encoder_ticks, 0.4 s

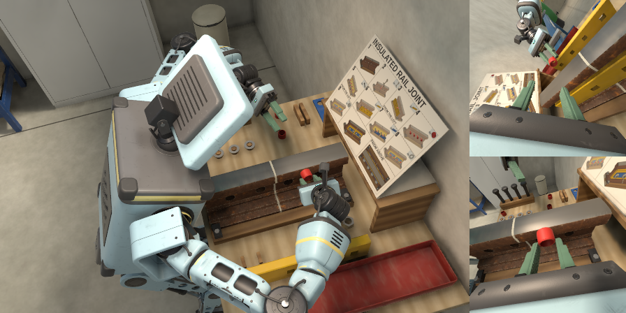R joints 124 53 -98 108 -46 46 -53, 487 -97 224, 0 81 -58, 100 0 0, 32. L joints 114 66 -82 128 -67 25 -97, 456 100 296, 30 -90 -32, -34 22 -92, 50. Torso joints 407. Base. Camera 216 -765 1316, 5 61 -79, 96 -24 -12
3455,2651,933,3280,1522,2566,1442,32,3345,2800,1112,3509,1285,2337,944,50,407,0,0,2048

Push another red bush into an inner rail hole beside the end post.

3333,2563,944,3121,1529,2561,1317,18,3400,2830,1097,3386,1319,2663,859,50,409,0,0,2048
